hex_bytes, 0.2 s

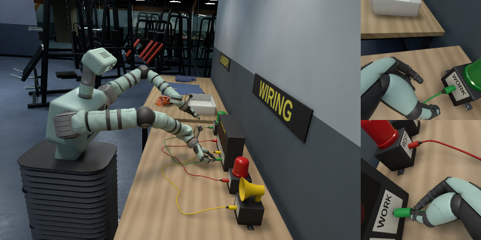R 201 612 1079, 91 40 11, -10 47 -88, 0, tips 12 34 104, 14 48 105, 6 38 53. L 149 549 1496, 76 56 -33, -10 -41 -91, 30, tips 13 -10 104, 12 -68 105, 5 -36 62. Base. Camera 652, 2 36 93, 100 -6 0

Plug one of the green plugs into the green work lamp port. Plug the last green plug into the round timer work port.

8117F580E800800800FFF800800800800800800800800800800800800800800800A00800800800800800800800800800800800800
